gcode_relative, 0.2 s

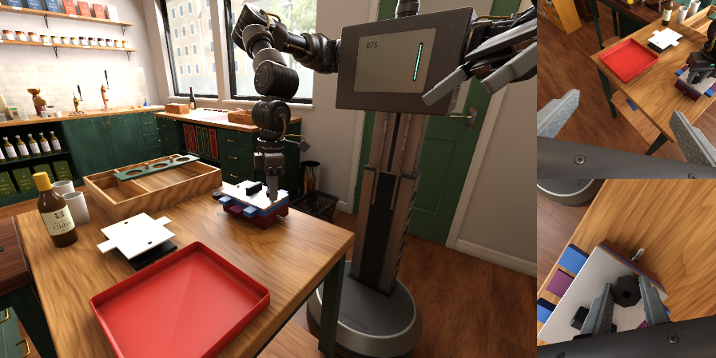R 559 -121 92, 0 0 -100, 63 78 0, 30. L 533 231 360, 64 -50 -58, -72 -66 -21, 110. Camera 1011 280 382, -68 -62 -38, -67 74 -2

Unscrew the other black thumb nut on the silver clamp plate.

T1 G91 G1 X-0.2 Y0.0 Z0.7 A-0.1 B0.2 C-0.2 S0.5
